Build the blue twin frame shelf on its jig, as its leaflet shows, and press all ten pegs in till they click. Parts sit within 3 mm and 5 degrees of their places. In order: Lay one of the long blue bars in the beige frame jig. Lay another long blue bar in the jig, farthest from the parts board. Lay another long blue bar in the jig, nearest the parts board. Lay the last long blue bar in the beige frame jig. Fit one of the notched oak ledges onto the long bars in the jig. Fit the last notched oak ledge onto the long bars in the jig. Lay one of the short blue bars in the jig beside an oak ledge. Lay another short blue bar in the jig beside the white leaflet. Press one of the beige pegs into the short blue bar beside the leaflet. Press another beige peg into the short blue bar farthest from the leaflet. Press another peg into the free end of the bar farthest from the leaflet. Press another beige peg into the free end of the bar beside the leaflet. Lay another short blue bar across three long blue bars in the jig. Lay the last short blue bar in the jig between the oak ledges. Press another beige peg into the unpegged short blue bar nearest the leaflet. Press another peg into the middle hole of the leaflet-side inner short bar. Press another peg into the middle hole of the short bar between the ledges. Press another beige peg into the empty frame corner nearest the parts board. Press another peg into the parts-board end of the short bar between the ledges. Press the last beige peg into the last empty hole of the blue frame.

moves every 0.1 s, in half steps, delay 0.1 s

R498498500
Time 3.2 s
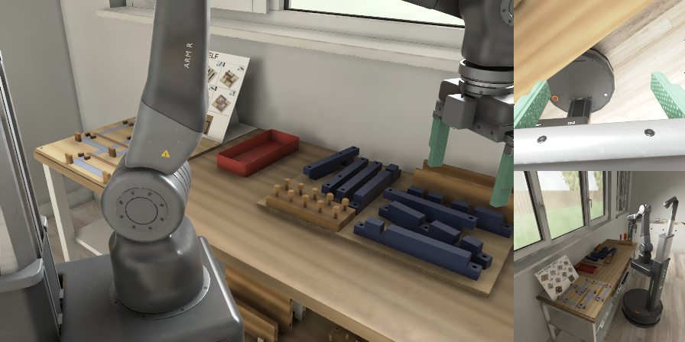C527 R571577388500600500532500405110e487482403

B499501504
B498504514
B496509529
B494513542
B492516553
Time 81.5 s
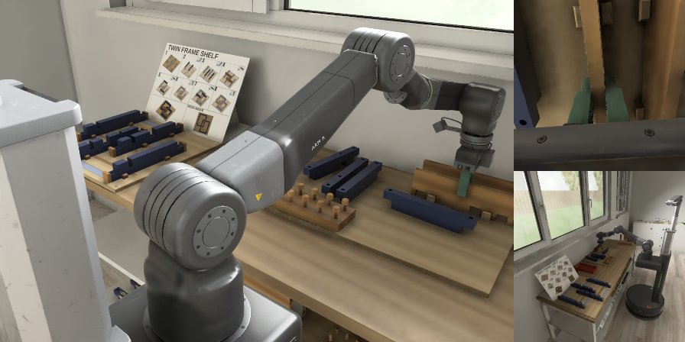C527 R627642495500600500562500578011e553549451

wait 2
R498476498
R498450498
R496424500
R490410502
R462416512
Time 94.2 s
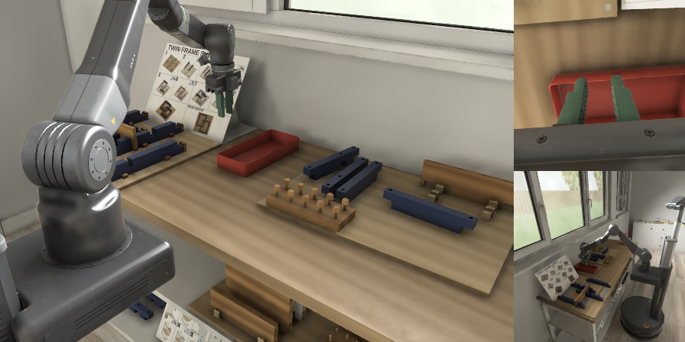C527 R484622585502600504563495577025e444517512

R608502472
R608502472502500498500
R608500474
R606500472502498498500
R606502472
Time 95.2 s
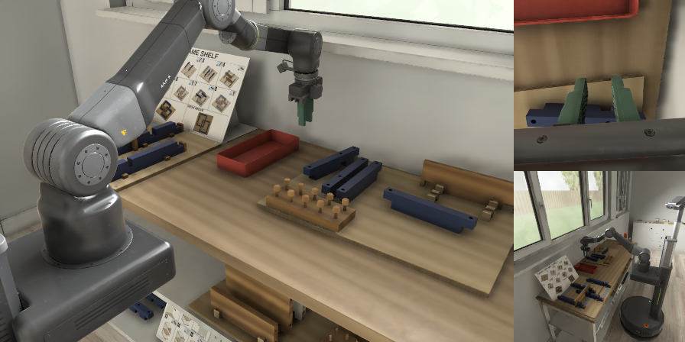C527 R546626571504600507562492578025e476536509

R570520482500500498500
R542520488
R518510494
hold
hold
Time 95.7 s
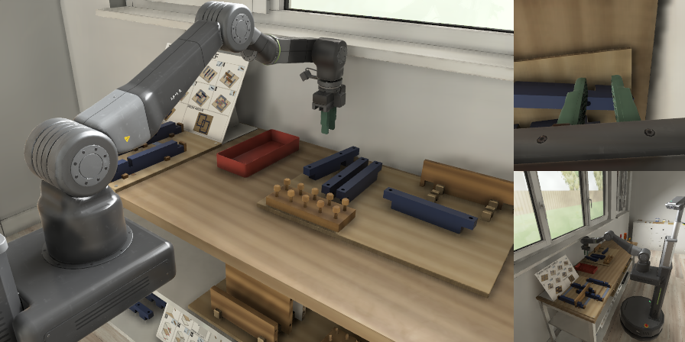C527 R555629569505600507562492578025e483544509

hold
hold
hold
R496500500
hold
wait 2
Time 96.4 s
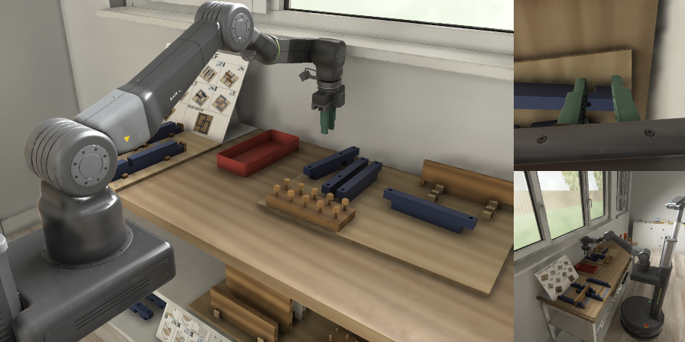C527 R554630570505600507562492578025e483544509

B500498500
B500491500
B500482500
B500472500
B500463500
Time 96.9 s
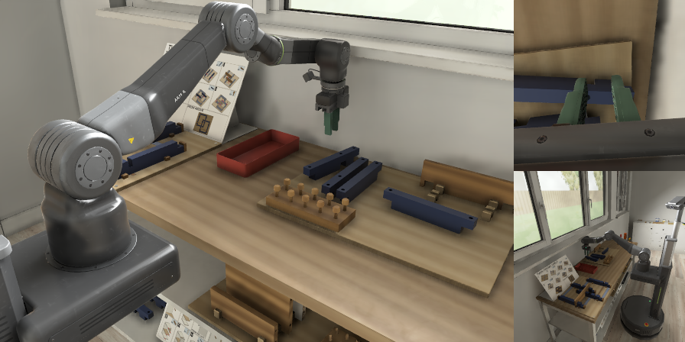C527 R560630565505600507562492578025e488544504

B499456501
R500498498 B499449501
B499443501
B500439500
B500435500
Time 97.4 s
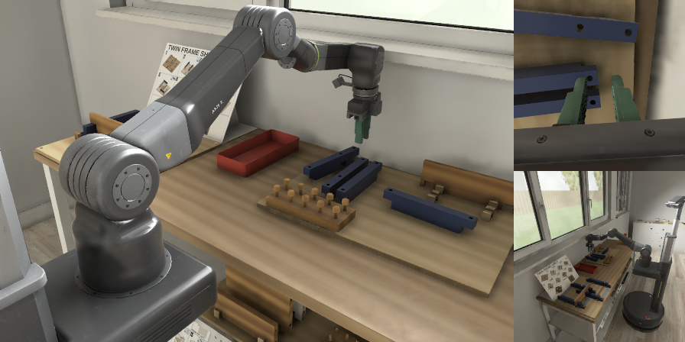C527 R581629547505600507562492578025e510544486

B500433501
B499432501
B499433500
B499435500
B500439501
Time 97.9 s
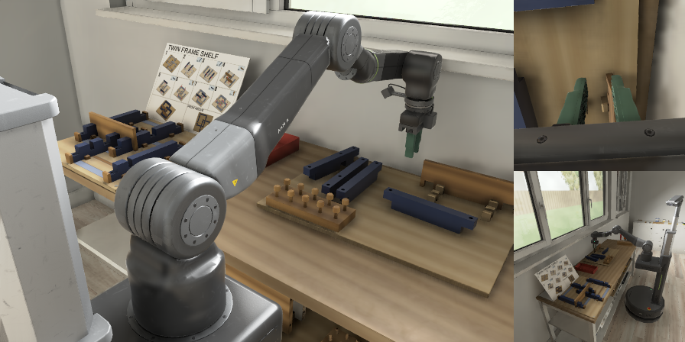C527 R612629520505600507562491578025e538544462

B500444501
B499449500
B499456500
B500463501
B500472501
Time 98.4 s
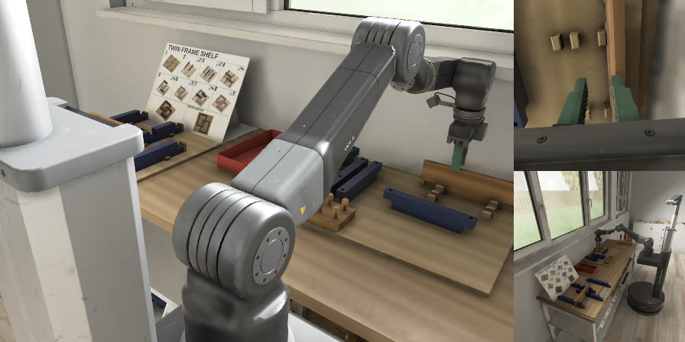C527 R630629506505600507562491578025e558544444

B500481500
B500491500
hold
R496498500
hold
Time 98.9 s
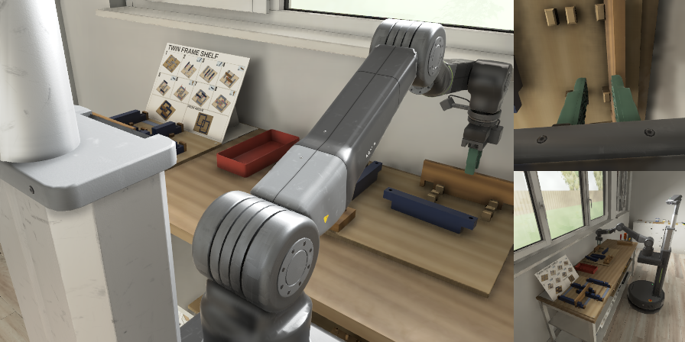C527 R633629503505600507562492578025e562544441

hold
hold
hold
R500500500
R510508512
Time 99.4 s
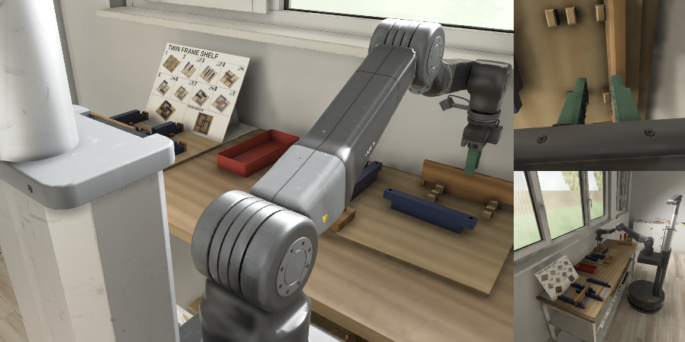C527 R633630503505600507562491578025e562544441

R520520524
R518538522
R510548510
R502548500
R498558496498500502474
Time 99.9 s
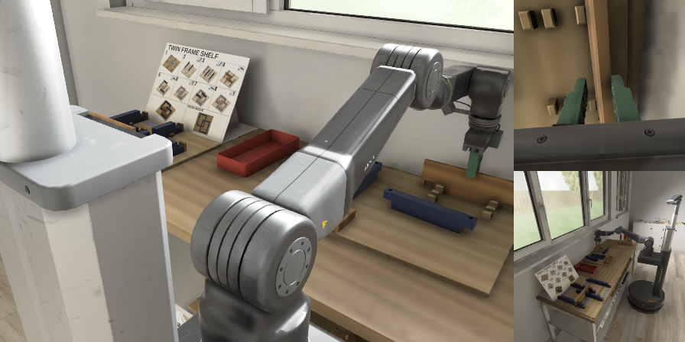C527 R637634508507599509561489578026e565555445

R496560494
R500540498
hold
hold
hold
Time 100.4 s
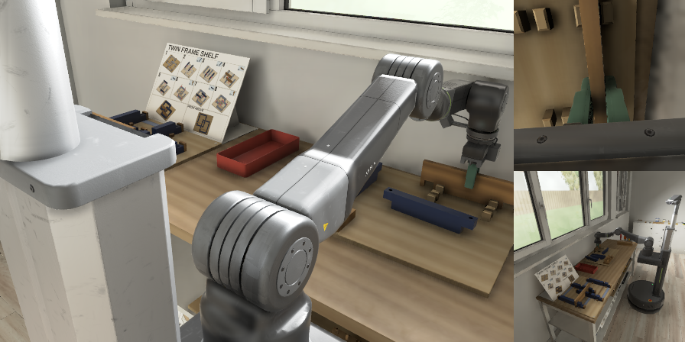C527 R637642507505600507562491578012e566559445

hold
hold
R498474498
R498452498
R498436498
R492434498
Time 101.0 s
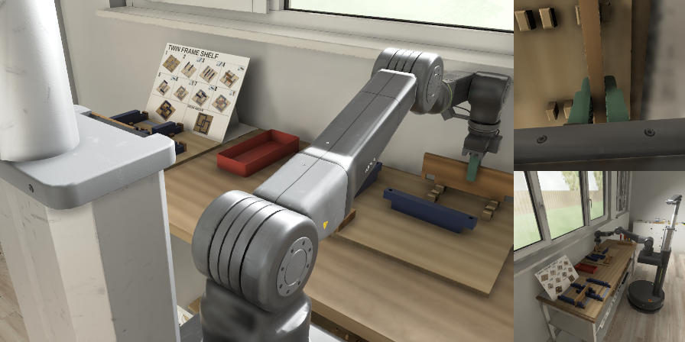C527 R637634507505600507562491578011e565555444

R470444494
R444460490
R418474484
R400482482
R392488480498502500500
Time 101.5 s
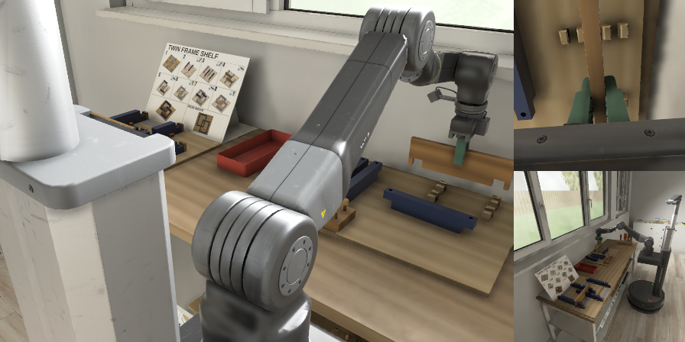C527 R620624504505600507562491578011e554532440

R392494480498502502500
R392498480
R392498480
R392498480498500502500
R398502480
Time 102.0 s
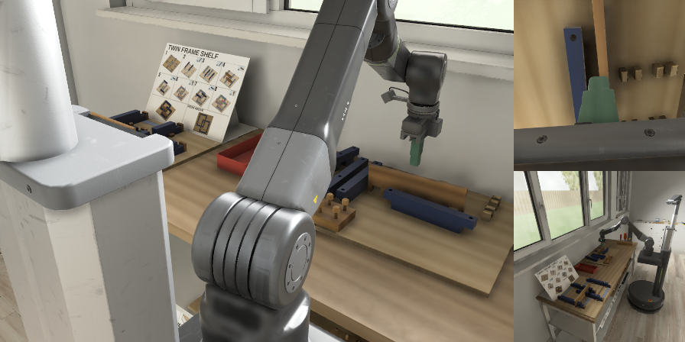C527 R588624498505600506563492578000e537515436

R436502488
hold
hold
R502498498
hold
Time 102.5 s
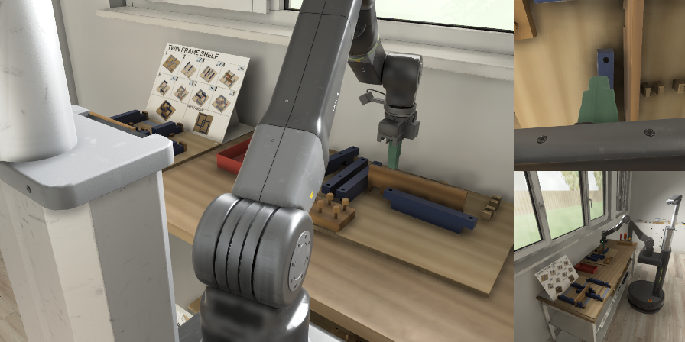C527 R583624497504600506563493578000e533512435

hold
R516504506498500502500
R534512514496500502532
R554520520496500504500
R564518524496500504500
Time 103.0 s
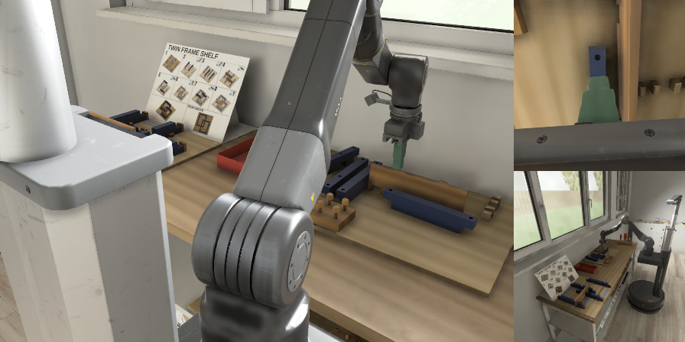C527 R589627500502600503563496578000e538518438

R554516520496500504500
R536512514496500504500
R518504506
hold
hold
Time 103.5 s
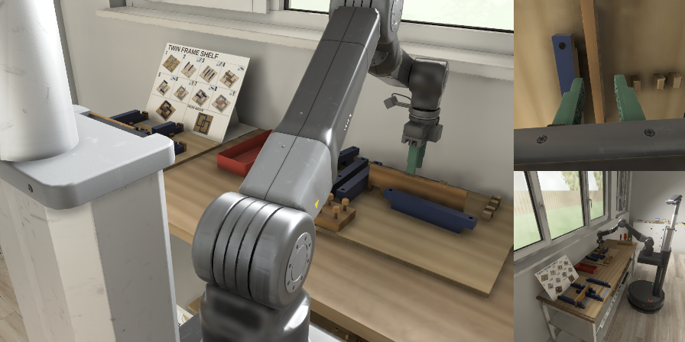C527 R598630504499600500563500578032e544527443

hold
hold
hold
hold
hold
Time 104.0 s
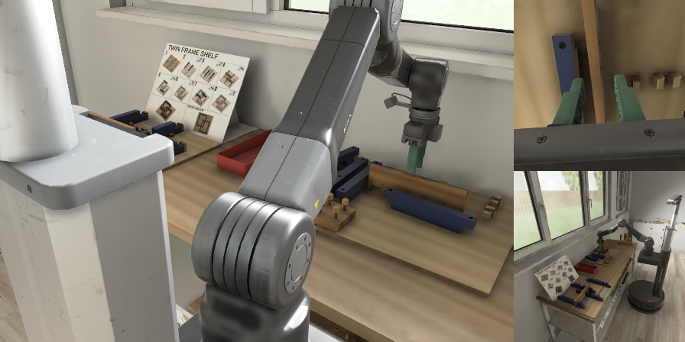C527 R598630504500600500563500578032e544527443

hold
hold
hold
hold
hold
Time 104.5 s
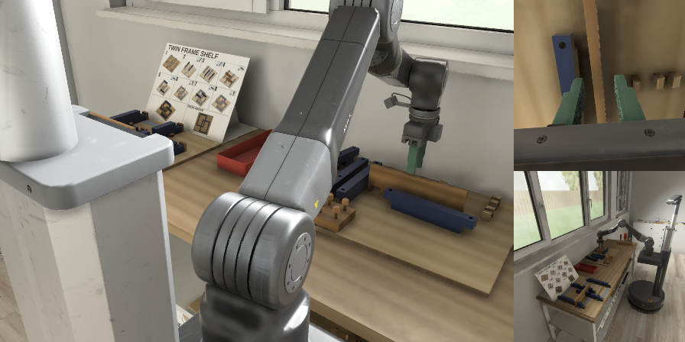C527 R598630504500600500563500578032e544527442

hold
R502512492
R504528488500502498500
R508540488
R506544490500500500500
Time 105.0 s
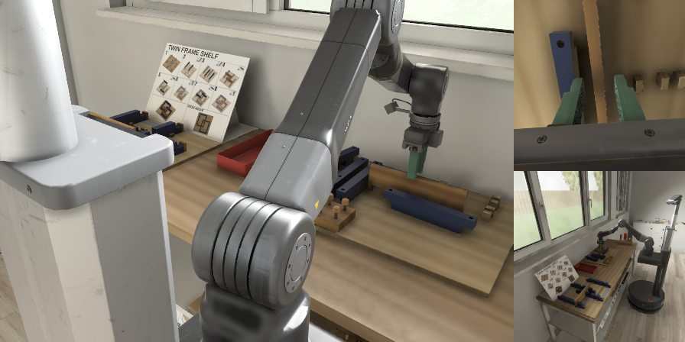C527 R600636502500600500563500577032e545529443

R504540492
R502526496
R500512498
hold
R498498498
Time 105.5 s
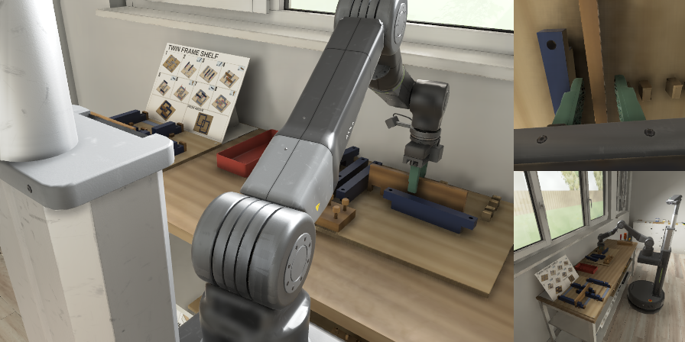C527 R600642502500600500563500578032e547532445

R498498498500500500468
hold
hold
hold
hold
hold
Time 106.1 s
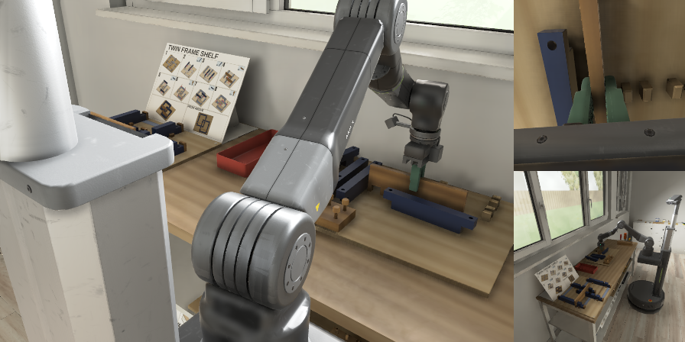C527 R600642502500600500563500578011e547532445

hold
hold
hold
R500498498
hold
R502498498
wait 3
R498476498
R498452498
R498426498
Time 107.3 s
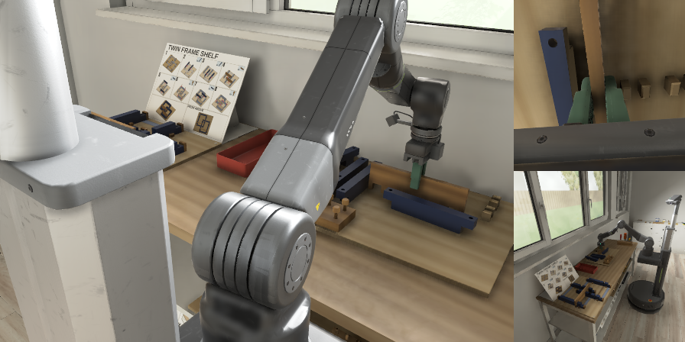C527 R600637502500600500563500578011e546530443

R492412500
R464418504
R434436508
R410456512
R398472514
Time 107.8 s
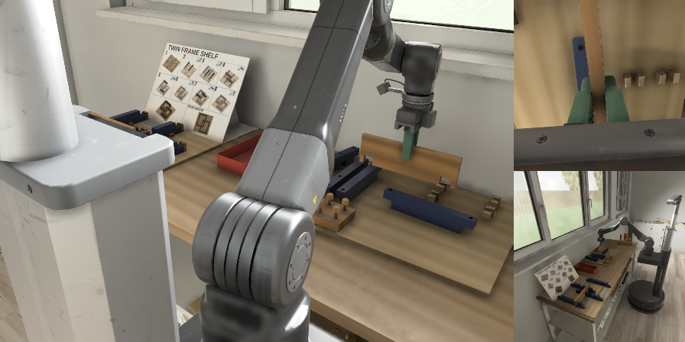C527 R587618503500600500563500578011e536517438

R394486516
R392492516
R392496514
R392498514
R394500516
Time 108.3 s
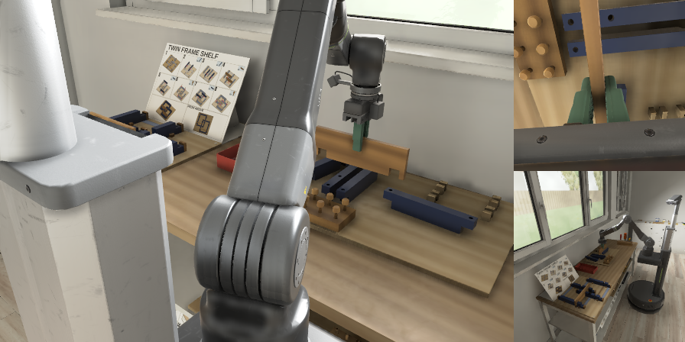C527 R555617508500600500563500577011e520510437

R392502514
R392502514
R394500514
R394500514500502500500
R394500514
